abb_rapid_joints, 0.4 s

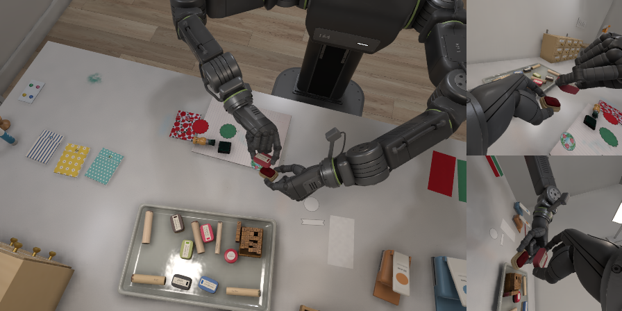R joints 100 52 -85 94 106 -32 -44, 632 -135 161, 65 20 -73, 19 89 41, 21, tips 13 19 104, 13 68 104, 6 38 53, -9 35 47, -18 35 43. L joints 98 12 -92 55 131 -41 23, 645 -100 116, -29 -72 -63, -92 38 -2, 9, tips 13 -27 103, 13 -60 105, 5 -38 53, -8 -34 48, -18 -34 44. Torso joints 447. Camera 921 -96 797, -39 -14 -91, -30 95 -2
T_ROB_R: MoveAbsJ [99.9,52.0,-85.4,94.1,105.7,-31.8,-44.0], vmax, fine, tool0;
T_ROB_R: g_MoveTo 21.1;
T_ROB_R: Set_thumb [12.6,19.1,103.9];
T_ROB_R: Set_index [12.5,67.6,104.3];
T_ROB_R: Set_middle [5.6,37.9,52.6];
T_ROB_R: Set_ring [-8.8,35.2,47.2];
T_ROB_R: Set_little [-18.1,34.7,42.8];
T_ROB_L: MoveAbsJ [97.6,12.4,-92.3,55.1,131.0,-40.9,22.7], vmax, fine, tool0;
T_ROB_L: g_MoveTo 9.4;
T_ROB_L: Set_thumb [12.6,-27.0,103.2];
T_ROB_L: Set_index [12.8,-60.5,105.0];
T_ROB_L: Set_middle [5.2,-37.7,53.0];
T_ROB_L: Set_ring [-8.1,-34.3,47.7];
T_ROB_L: Set_little [-18.2,-34.4,43.6];
Set_torso [447.3];

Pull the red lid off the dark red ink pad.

T_ROB_R: MoveAbsJ [100.7,50.2,-88.2,91.9,102.5,-34.8,-42.9], vmax, fine, tool0;
T_ROB_R: g_MoveTo 6.1;
T_ROB_R: Set_thumb [16.1,46.6,93.9];
T_ROB_R: Set_index [16.6,33.6,95.3];
T_ROB_R: Set_middle [5.7,38.0,52.5];
T_ROB_R: Set_ring [-9.0,35.4,47.0];
T_ROB_R: Set_little [-17.5,33.9,43.3];
T_ROB_L: MoveAbsJ [96.0,13.7,-91.4,54.2,130.4,-44.4,17.1], vmax, fine, tool0;
T_ROB_L: g_MoveTo 0.0;
T_ROB_L: Set_thumb [16.2,-51.0,93.2];
T_ROB_L: Set_index [17.8,-28.4,92.6];
T_ROB_L: Set_middle [5.2,-37.7,52.0];
T_ROB_L: Set_ring [-8.2,-34.4,47.4];
T_ROB_L: Set_little [-18.2,-35.4,42.6];
